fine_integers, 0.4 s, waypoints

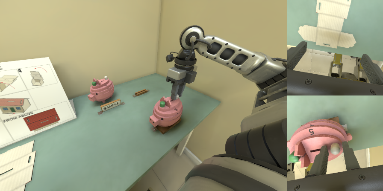R 305 -356 137, 0 0 -100, 3 -100 0, 30. L 321 211 242, 0 0 -100, 0 -100 0, 110. Base. Head -35 35. Camera 112 -51 368, 67 -47 -57, -57 -82 0
30482,-35578,13723,-31409,-517,-35,2951,32053,21101,24231,31409,20,-7,11000,0,0,0,-6104,6095

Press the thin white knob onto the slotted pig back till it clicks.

30774,-36032,15655,-31395,-518,-45,2951,32066,21090,24210,31408,20,-8,11000,-12,1,-2,-6086,6091
